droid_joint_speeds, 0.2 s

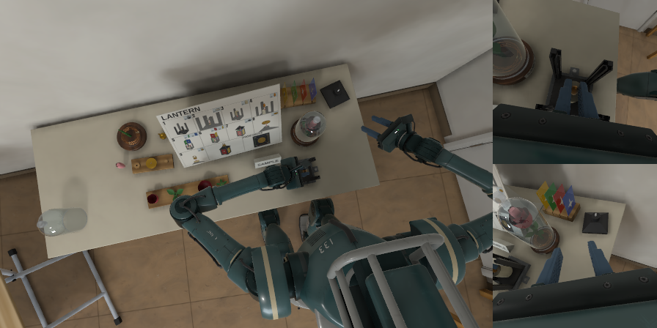R joints 63 82 -78 129 -121 33 24, 453 -240 945, 63 43 -65, 56 -83 0, 44. L joints 61 43 -90 123 -113 43 -10, 333 -2 848, 4 -67 -74, -100 -4 -2, 12. Torso joints 381. Base. Camera 278 237 1922, 11 -2 -99, -17 -99 0

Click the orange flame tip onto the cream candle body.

[0.00, 0.00, 0.00, 0.00, 0.00, 0.00, 0.00, 0.60, -0.04, -0.01, -0.02, -0.04, -0.03, -0.03, -0.02, 1.00, 0.000, 0.000, 0.000, 0.00]
